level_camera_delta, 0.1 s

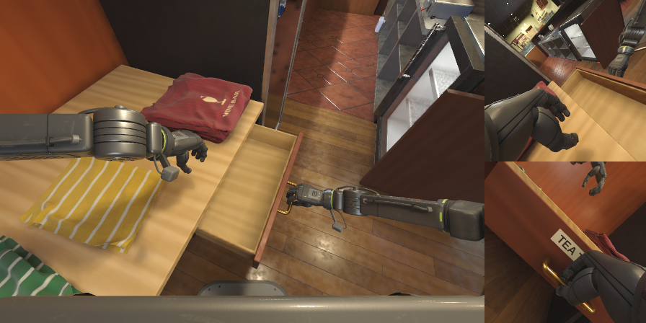R 172 659 294, -40 90 18, -84 -44 33, 2, tips 13 32 104, 18 47 106, 0 47 106, -12 49 103, -25 46 93. L -113 399 277, 1 100 0, -56 0 -83, 29, tips 12 -18 104, 17 -60 105, 3 -60 105, -11 -61 102, -23 -62 92. Base. Head 0 54. Camera 1328, 0 82 58, 100 0 0

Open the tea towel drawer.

R508498498499501500498t506538474i498476487m503488493r502492496l502495498 L501500500500500500501t500500500i500500500m500501500r500501500l500500500 B500500500 E500500
